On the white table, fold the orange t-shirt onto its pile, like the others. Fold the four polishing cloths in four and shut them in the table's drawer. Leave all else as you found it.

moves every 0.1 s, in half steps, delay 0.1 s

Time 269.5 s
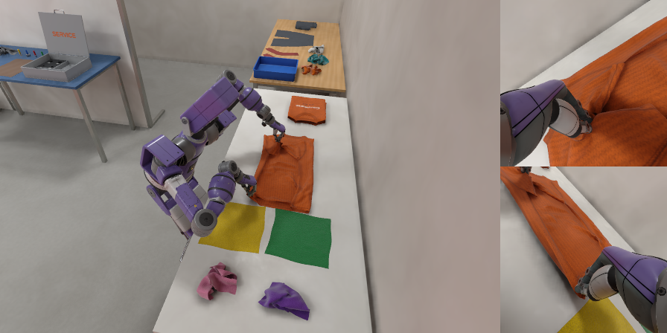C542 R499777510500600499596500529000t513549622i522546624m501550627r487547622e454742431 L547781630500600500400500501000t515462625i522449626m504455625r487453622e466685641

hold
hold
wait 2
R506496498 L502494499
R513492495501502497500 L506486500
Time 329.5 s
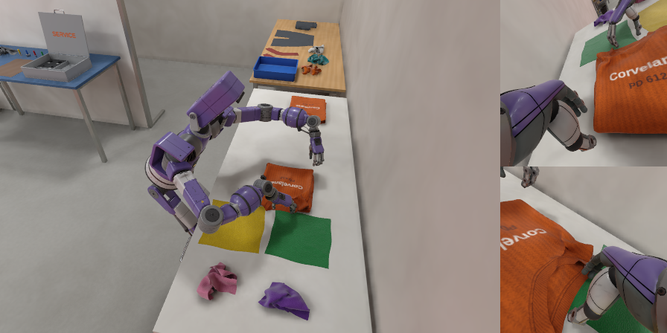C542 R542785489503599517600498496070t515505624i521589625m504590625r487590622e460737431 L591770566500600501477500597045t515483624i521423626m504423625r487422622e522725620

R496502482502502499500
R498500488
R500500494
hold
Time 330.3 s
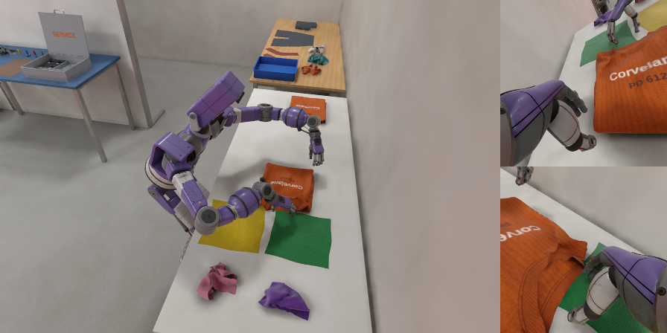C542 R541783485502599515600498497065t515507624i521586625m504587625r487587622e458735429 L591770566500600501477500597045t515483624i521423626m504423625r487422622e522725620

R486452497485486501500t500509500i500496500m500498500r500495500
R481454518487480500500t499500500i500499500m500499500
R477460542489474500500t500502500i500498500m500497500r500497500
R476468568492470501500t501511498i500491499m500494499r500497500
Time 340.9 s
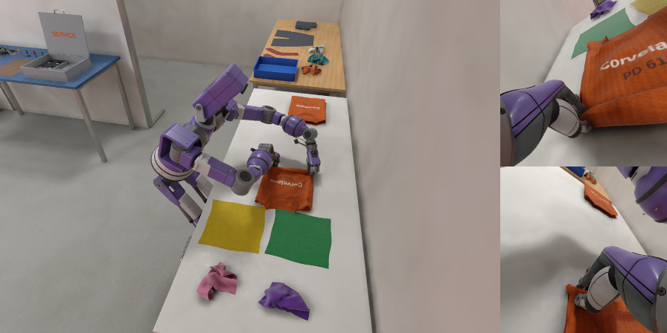C542 R532789574500600500554500584004t515528624i521548625m504547626r487548622e492736484 L589789562500600499476501597003t515460624i521440624m504443627r487448622e527735630

Rt505539483
hold
R500506500t505539483
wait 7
R501504502 L502504506
R501498504502502499500 L503498508503498501500
R503488508502504499500 L505490513
R505478513500504500500 L508480516
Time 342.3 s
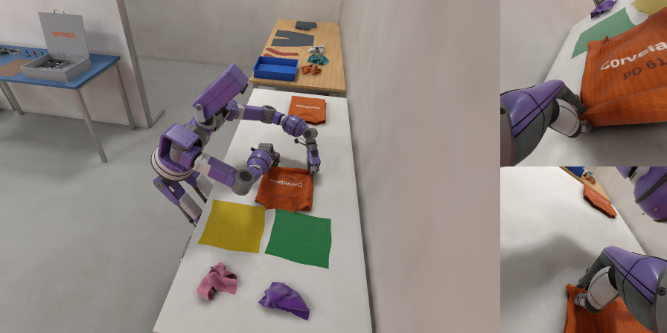C542 R533787575500600500555500583004t515529624i521548625m504547626r487548622e492736485 L589788563500600500475499597003t516460624i521440624m504443627r487448622e527734630

R504472516501506502500 L509472518500498500500
R504470516 L509468518
R506472515500506500500 L508470516500498500500
R506472515 L508472516500498500500
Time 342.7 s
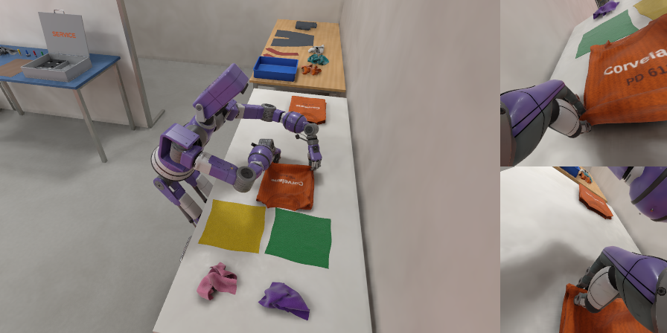C542 R534781578500600500558500581004t515529624i521548625m504548626r487548622e494733488 L591782567500600500474500597003t516460624i521440624m504443627r487448622e527731632

R502480512500504500500t505539483 L507480512
R502488506 L505486509
R501494504
hold
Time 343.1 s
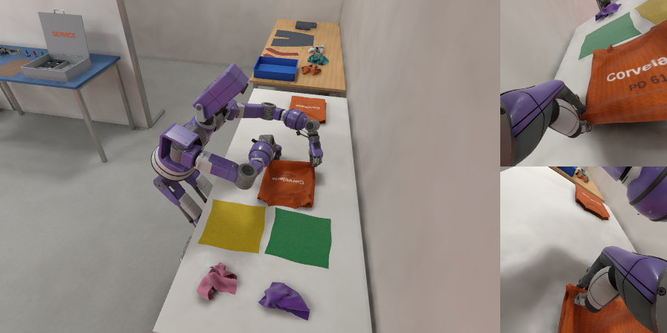C542 R534778579500600500560500580004t515529624i521548625m504548626r487548622e495731489 L592778569500600500474500596003t516460624i521440624m504443627r487448622e527730633

hold
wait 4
R504498505502504499500 L502496506500498500500
R508494510 L504494511
R509492512500504500500 L506492515500498500500
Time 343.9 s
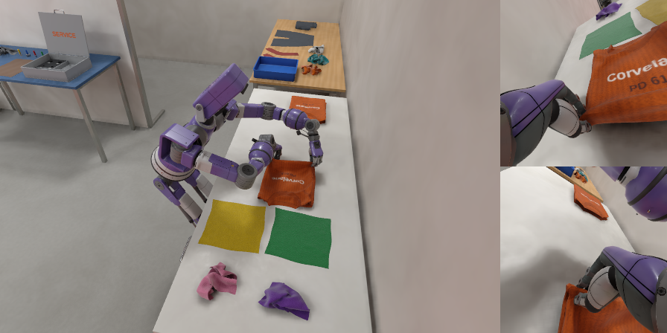C542 R535778581500600501561499579004t515529624i521548625m504548626r487548622e496731490 L592778570500600500473500596003t516460624i521440624m504443627r487448622e527730633

R509494512500506500500 L505494513500498500500
L503496508
hold
R500500500
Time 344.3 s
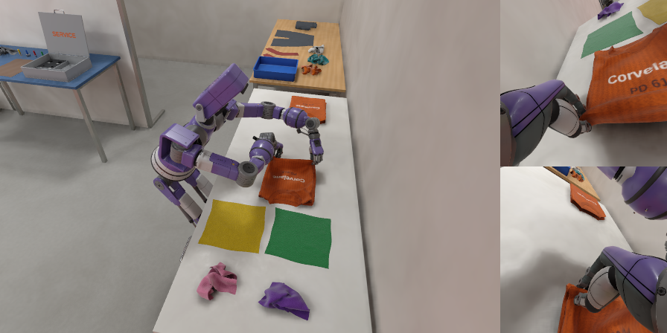C542 R536777582500600501563499578004t515529624i521548625m504548626r487548622e496730492 L593777572500600500472500596003t515460624i521440624m504443627r487448622e527729634

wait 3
R499500498 L499500498 B500501500
R500500494 L498500494 B499503500
R498500490 L498500490 B499505500
R496500489 L498500488 B499506500
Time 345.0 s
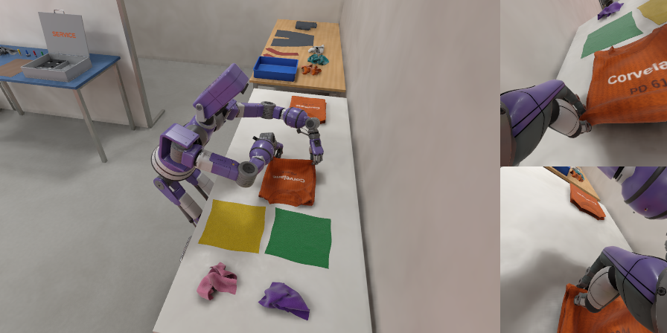C542 R536777582500600501563499578004t515529624i521548625m504548626r487548622e496730492 L592777572500600500472500596003t515460624i521440624m504443627r487448622e527730635

R497500486 L497500486 B499507500
R498500482 L496500482 B498509500
R496500478 L496500478 B498511500
R494500477 L495500476 B497512500
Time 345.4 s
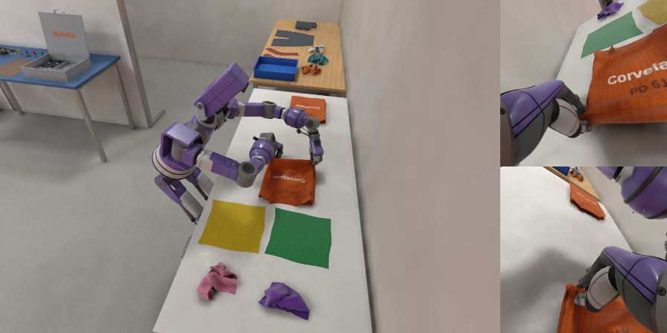C542 R536777582500600501563499578004t515529624i521548625m504548626r487548622e496730492 L592777571500600501472499596003t515460624i521440624m504443627r487448622e528730637

R494500472 L495500474 B497513500
R494500472 L494500472 B497514500
R494500472 L496500472 B497515500
R495500468 L495500468 B497516500
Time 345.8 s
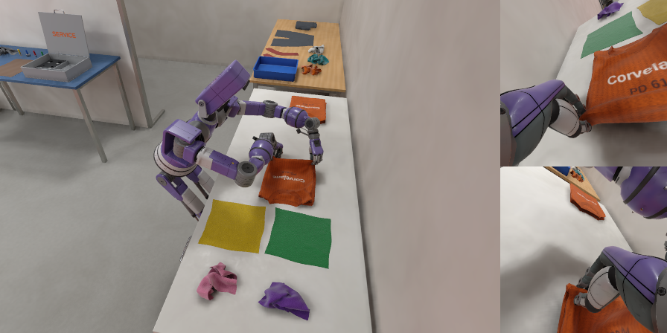C542 R536777582500600501563499578004t515529624i521548625m504548626r487548622e495730492 L592777572500600500472499596003t515460624i521440624m504443627r487448622e531731640

R495500468 L494498466e506496487 B497516500
R493500469 L494498466e508494486 B497516500
R493500469 L493500469 B497516499
R492500467 L493500469 B497516499
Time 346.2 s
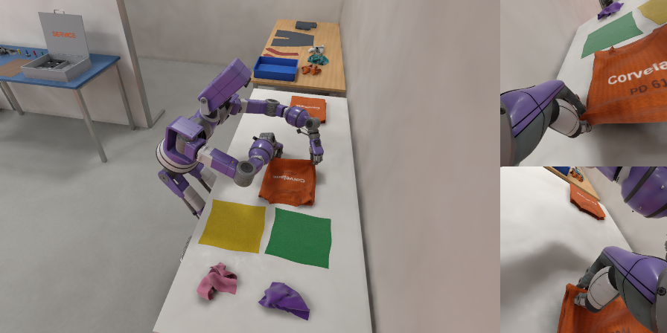C542 R536777582500600501563499578004t515529624i521548625m504548626r487548622e494730493 L592777571500600501472499596003t515460624i521440624m504443627r487448622e534730644

R495500468 L495500470 B497516500
R493500470 L495500470 B497515500
R494500472 L493500470 B497515500
R495500474 L495500474 B497513500
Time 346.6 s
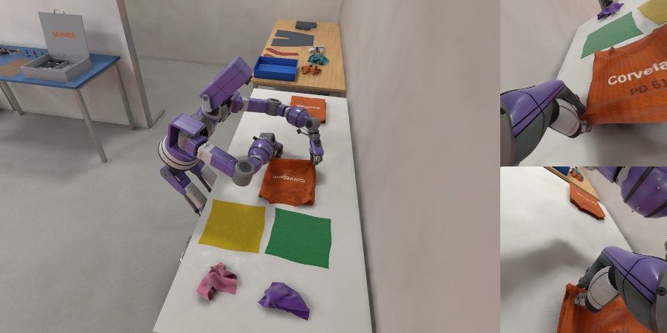C542 R536777582500600501563499578004t515529624i521548625m504548626r487548622e492730493 L593777571500600500472500596003t515460624i521440624m504443627r487448622e536731647

R495500476 L495500476 B497512500
R495500476 L495500476 B498511500
R495500481 L496500482 B498510500
R496500484 L497502486 B499508500
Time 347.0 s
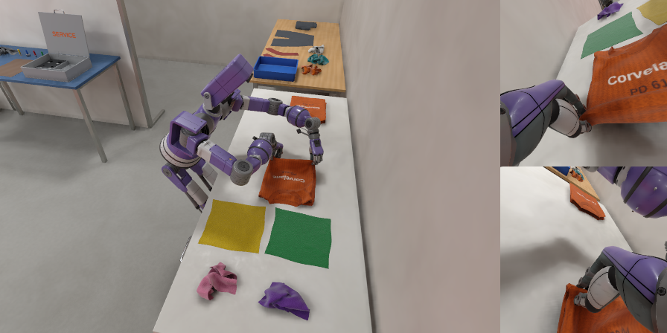C542 R537777582500600501563499578004t515529624i521548625m504548626r487548622e490730494 L593777571500600500472500596003t515460624i521440624m504443627r487448622e538731649

R497500486 L497500486 B499506500
R498500490 L498500490 B499505500
L500500494
hold
